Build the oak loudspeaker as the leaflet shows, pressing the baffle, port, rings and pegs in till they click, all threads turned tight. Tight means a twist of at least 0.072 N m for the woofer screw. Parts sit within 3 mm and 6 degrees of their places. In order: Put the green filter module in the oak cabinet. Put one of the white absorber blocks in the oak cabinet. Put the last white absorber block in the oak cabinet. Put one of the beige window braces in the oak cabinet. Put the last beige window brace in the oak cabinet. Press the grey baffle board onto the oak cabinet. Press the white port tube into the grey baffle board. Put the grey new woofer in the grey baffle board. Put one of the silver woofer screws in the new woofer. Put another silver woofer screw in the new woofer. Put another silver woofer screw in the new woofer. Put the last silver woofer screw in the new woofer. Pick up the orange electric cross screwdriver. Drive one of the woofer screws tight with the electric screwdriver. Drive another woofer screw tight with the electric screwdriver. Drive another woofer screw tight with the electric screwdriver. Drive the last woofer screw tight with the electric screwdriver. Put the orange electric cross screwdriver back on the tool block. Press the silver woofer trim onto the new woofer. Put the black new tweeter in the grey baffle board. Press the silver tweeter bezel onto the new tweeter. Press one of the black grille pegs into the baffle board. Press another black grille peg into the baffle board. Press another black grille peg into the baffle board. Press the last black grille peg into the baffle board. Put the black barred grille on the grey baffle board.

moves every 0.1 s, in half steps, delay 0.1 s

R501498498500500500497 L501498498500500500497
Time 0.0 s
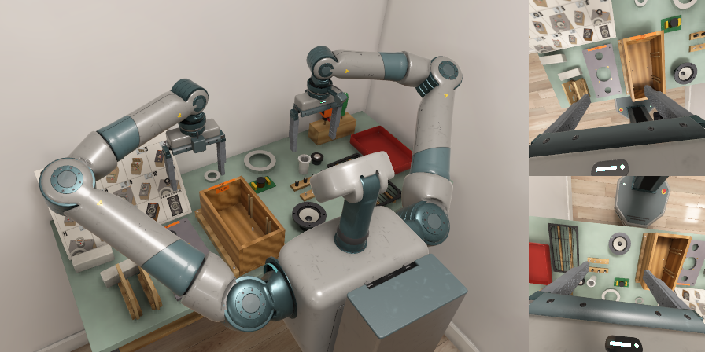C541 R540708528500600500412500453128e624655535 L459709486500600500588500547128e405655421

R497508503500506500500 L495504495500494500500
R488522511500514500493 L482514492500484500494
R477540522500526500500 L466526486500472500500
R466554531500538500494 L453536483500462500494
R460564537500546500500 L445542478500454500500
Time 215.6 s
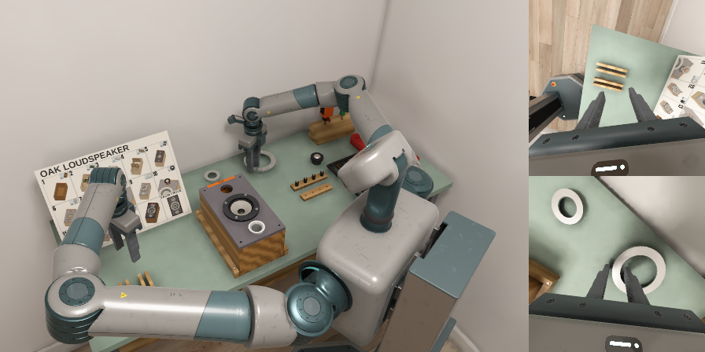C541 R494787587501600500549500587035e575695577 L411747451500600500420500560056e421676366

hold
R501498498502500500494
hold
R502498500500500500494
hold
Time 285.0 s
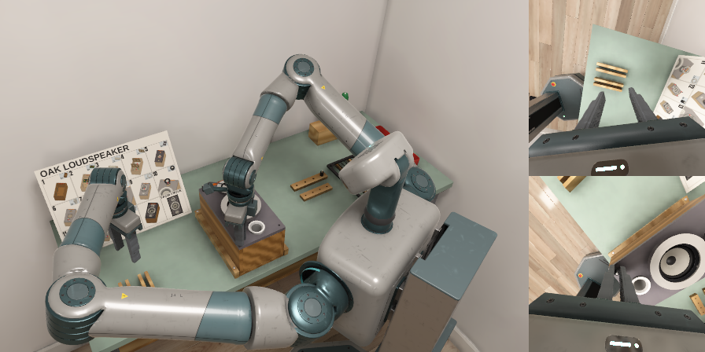C541 R488754470500600500525500597012e528658538 L411747451500600500420500560056e421677366

R502508501
R502500501
R502496501
R504494501
hold
hold
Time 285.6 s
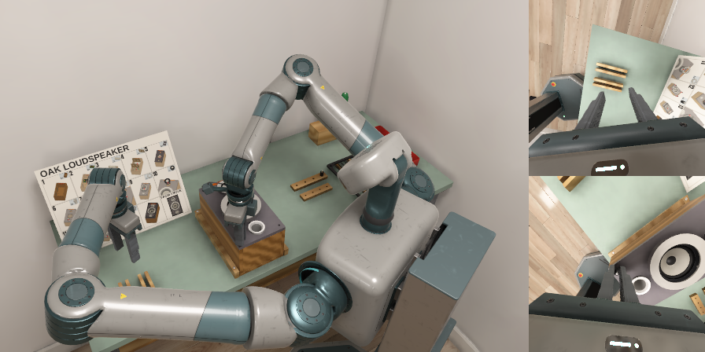C541 R488754470500600500525500597012e528658538 L411747451500600500420500560056e421677366

R502494501500500500512
hold
hold
hold
R504496499
R504478499
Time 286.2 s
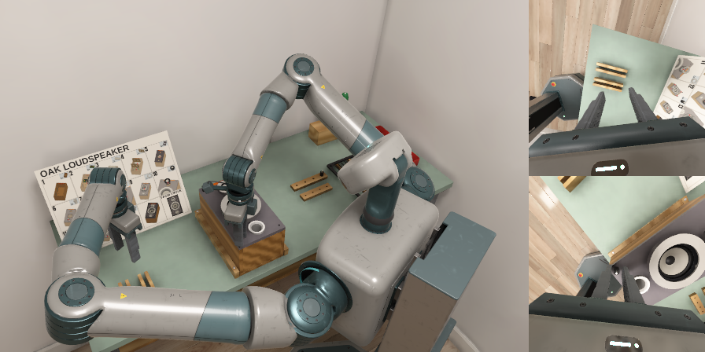C541 R488754470500600500525500597024e529657539 L411747451500600500420500560056e421676366

R504454501
R511432512500502500500
R521426526500504500500e547460517
R541444560500508500500
R561468588500512500504
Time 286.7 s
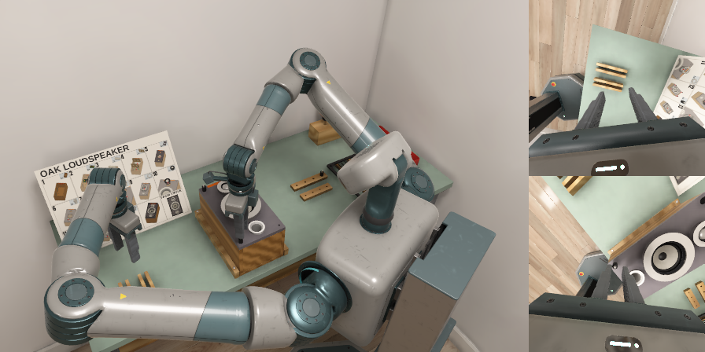C541 R488746471500600500525500597024e533652540 L411747451500600500420500560056e421676366

R577488611500516500500
R582498618500516500500
R582504618500516500500
R582506616502516500503e625524574
R580510616501516498500e630528567
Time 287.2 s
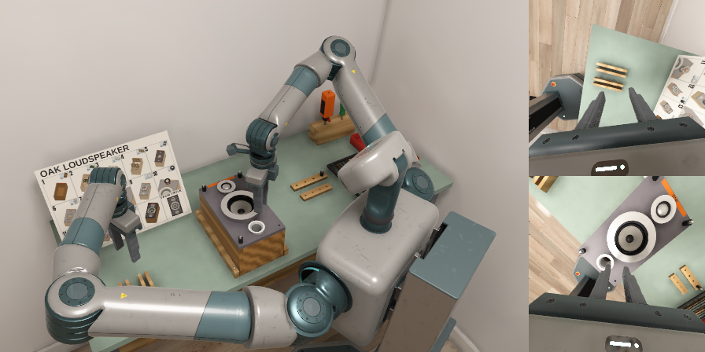C541 R503741493499600499535501593028e557652557 L411747451500600500420500560056e421677366

R580514618501516498500e632534560
R580520616502516500500e633546556
R580528616502516500500e631552548
R579538612502516500500e629558540
R577544611500516500503e625566531
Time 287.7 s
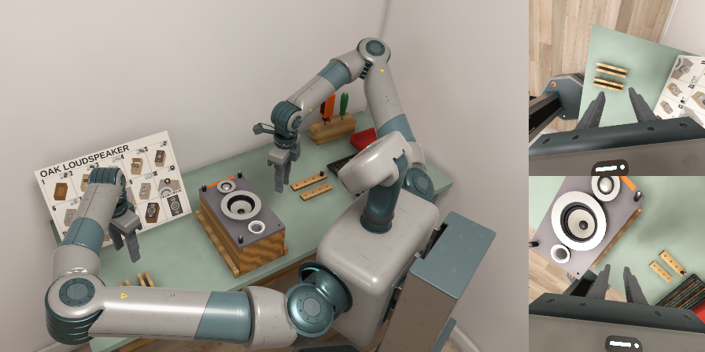C541 R520744519499600500547500589031e586660570 L411747451500600500420500560056e421677366

R576548609502516500500e624568525
R574548609502516500500e619570516
R576550609502514500500e615568507
R574550609502514500500e611566500
R574548609502514500500e603564493
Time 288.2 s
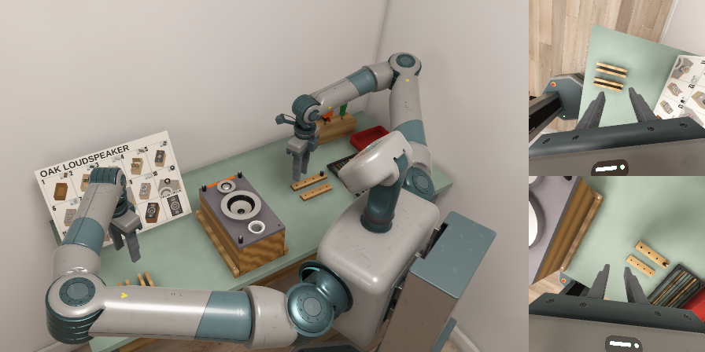C541 R536755543499600500557501582034e614675575 L411747451500600500420500560056e421677366

R576548609501516498500e596560489
R574548609502516500500e591558484
R574550608502516500500e582556482
R568546601502514500500e566546482
R561540588502512500500
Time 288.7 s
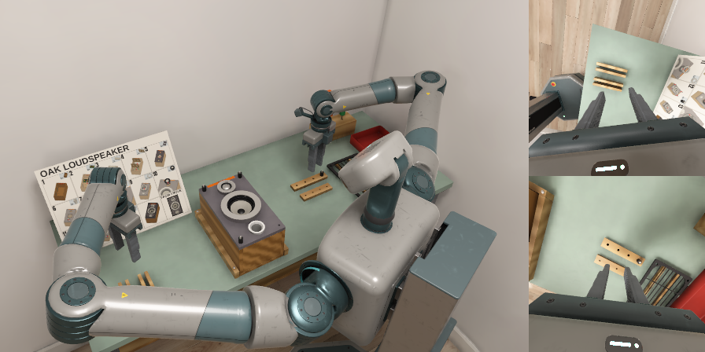C541 R552766567500600499566501576034e637688572 L411747451500600500420500560056e421677366

R542536562502508500500
R525530535
R510520514502502500500
hold
hold
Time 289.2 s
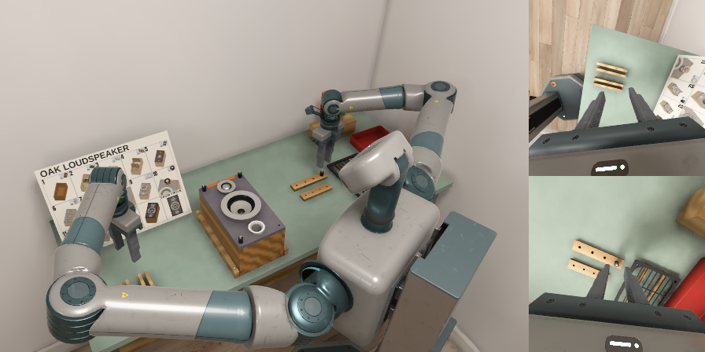C541 R561774579500600500570500572034e644694570 L411747452500600500420500560056e421677366

hold
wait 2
R499498496
R499498494
hold
hold
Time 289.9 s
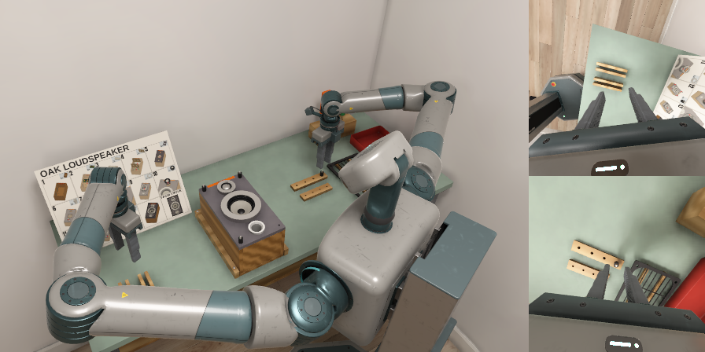C541 R560774579500600500570500571034e644694570 L411747451500600500420500560056e421677366

hold
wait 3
R500516498500500500493
R500536498500500500492
R501552498
R502554500
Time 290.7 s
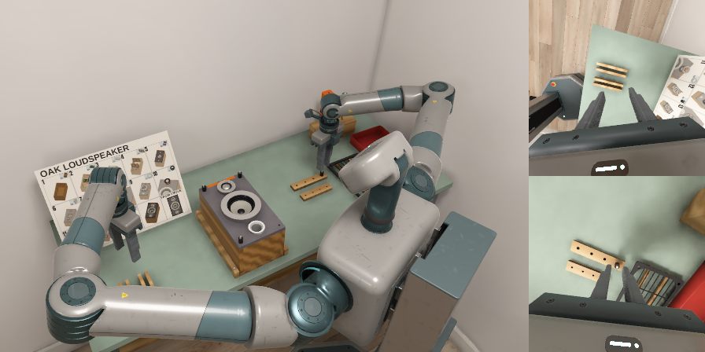C541 R560778579500600500570500572026e644695570 L411747451500600500420500560056e421677366

R501548498
R501536498
R501520498
hold
hold
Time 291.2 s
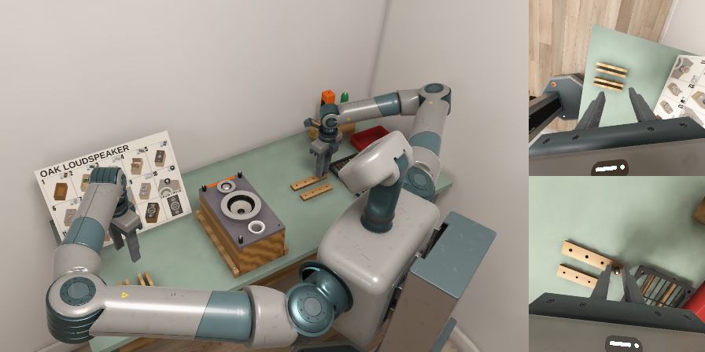C541 R560787579500600500570500571026e642697571 L411747451500600500420500560056e421677366

R500498498
R500498498500500500474
hold
hold
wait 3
R501482498
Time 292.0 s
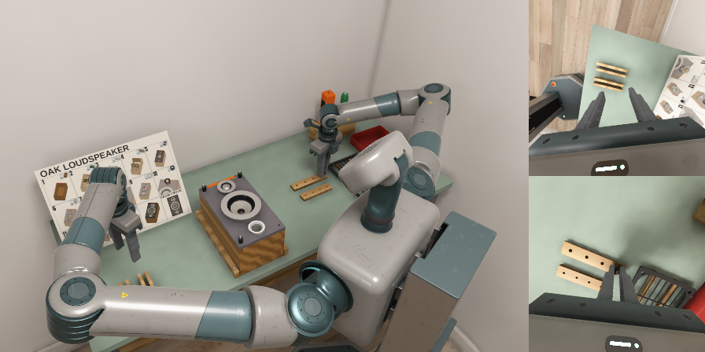C541 R560787579500600500570500572012e642697571 L411747451500600500420500560056e421677366

R501466498
R501452498
R499448494
R489440470
R476436442
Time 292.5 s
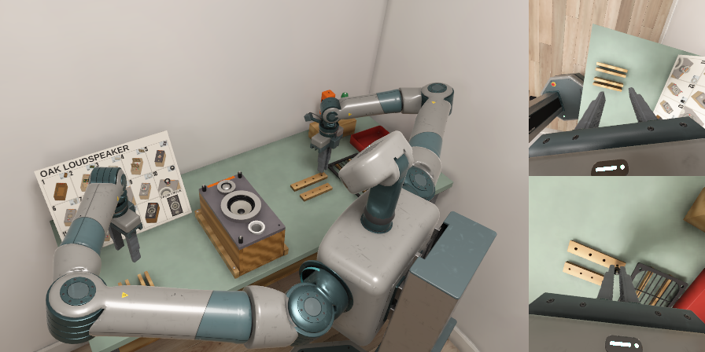C541 R560779579500600500570500571012e644696570 L411747451500600500420500560056e421677366

R460436413
R453442394
R449446385
R449448383
R449448383e410446518
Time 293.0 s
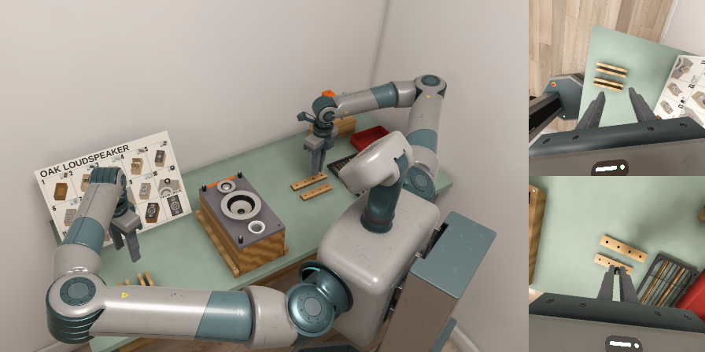C541 R551767559500600501570499572012e636691573 L411747451500600500420500560056e421677366

R448448381e400436514
R448448381
R448450381
R448450381
R448450381e372430488
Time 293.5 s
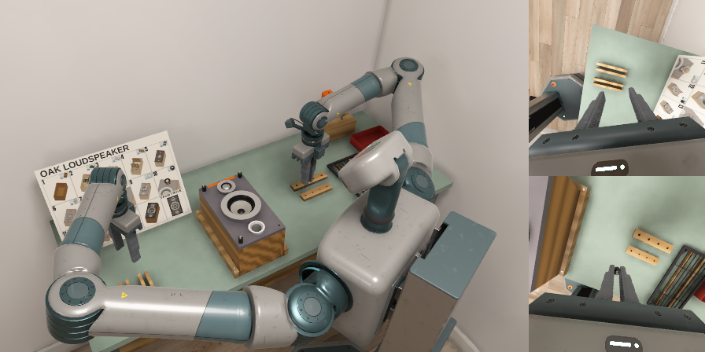C541 R539756535500600501570499571012e615678576 L411747451500600500420500560056e421677366

R446448381e369426479
R446448381e369424468
R446452381e368428458
R448458379
R447470377
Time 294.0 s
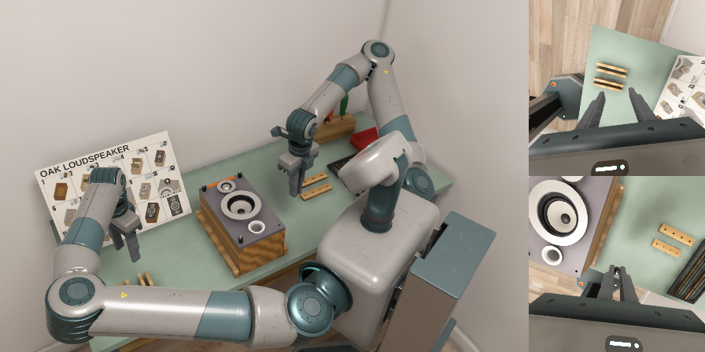C541 R528745509500600501570499572012e587661571 L411747451500600500420500560056e421676366

R448486379
R453508394
R463524416e397490449
R479534449
R492534477
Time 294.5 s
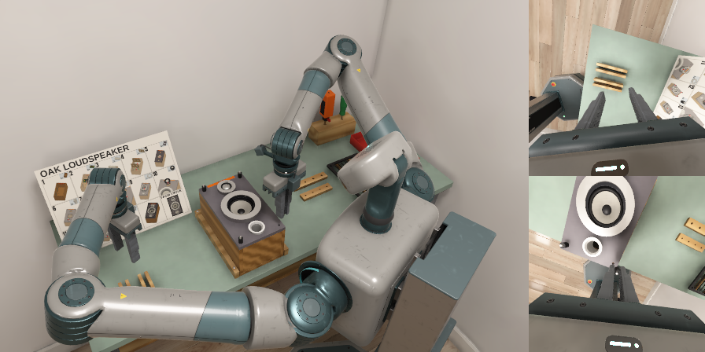C541 R517745487501600501570499572012e559652558 L411747451500600500420500560056e421677366

R501524494
hold
R502504500
hold
hold
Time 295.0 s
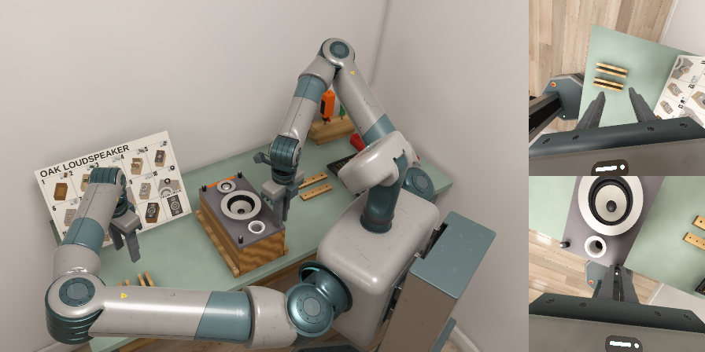C541 R517749485500600500570500571012e554654556 L411747451500600500420500560056e421677366

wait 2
R504498501
R505500503
R505500503
R505500503
hold
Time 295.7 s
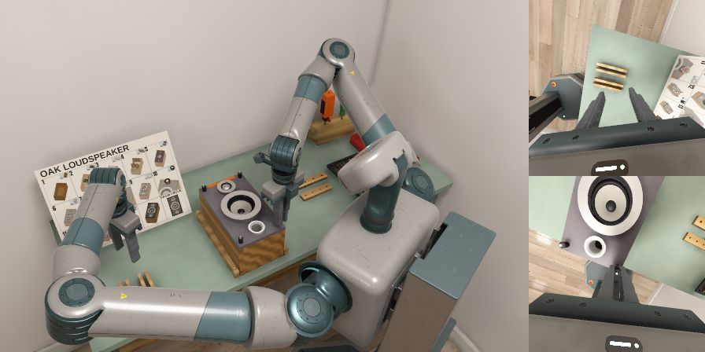C541 R517750486500600500570500572012e554654556 L411747451500600500420500560056e421677366

hold
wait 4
R499504502
R495508505
R495514505
R497516503
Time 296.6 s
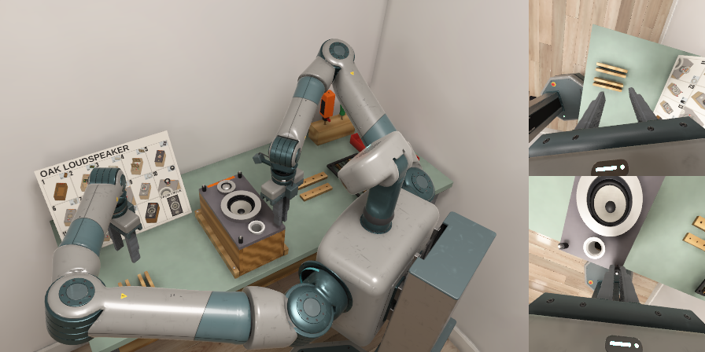C541 R516751486500600500570500572012e554655557 L411747451500600500420500560056e421677366

R500518500
R502518500
R502518500
R502522500
R502524500
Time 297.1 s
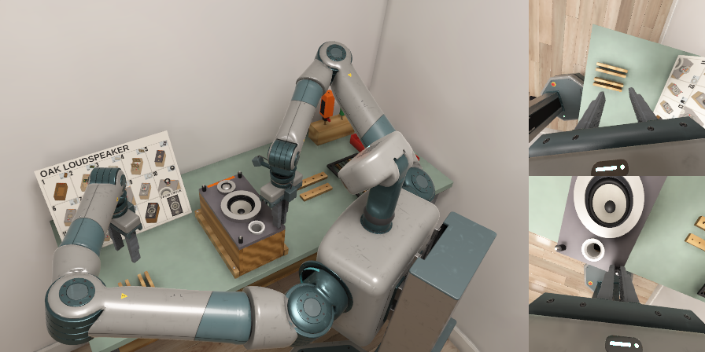C541 R516753486500600500570500571012e553657557 L411747451500600500420500560056e421677366

R502526500
hold
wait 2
R502516500
R502508500
R502502500
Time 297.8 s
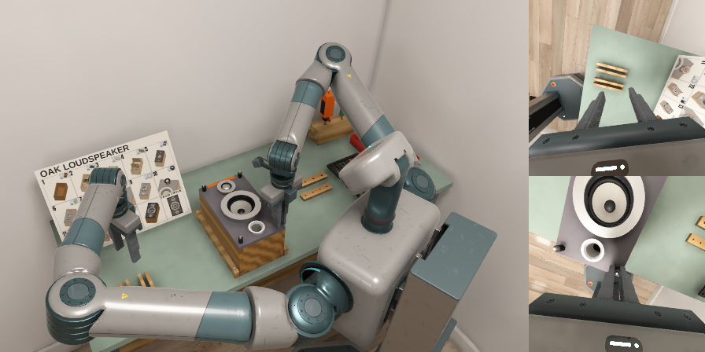C541 R516754486500600500570500571012e552658557 L411747451500600500420500560056e421677367

R502496500
R502494500
hold
hold
hold
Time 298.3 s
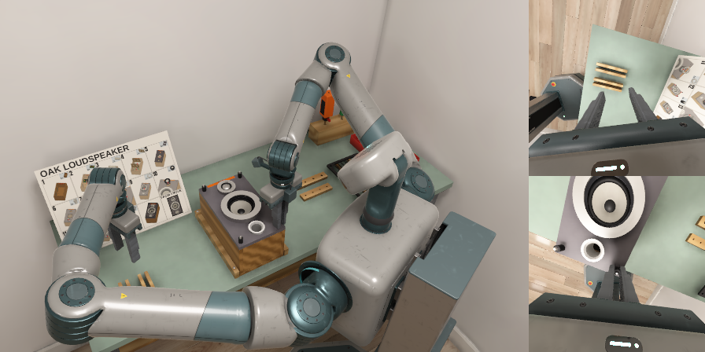C541 R516754486500600500570500571012e552658557 L411747451500600500420500560056e421677366

hold
R502494500500500502512 L502484500
R502490500 L504470499
R504476499 L504462499
R504458501e519474495 L504466499
R502448501 L502478500
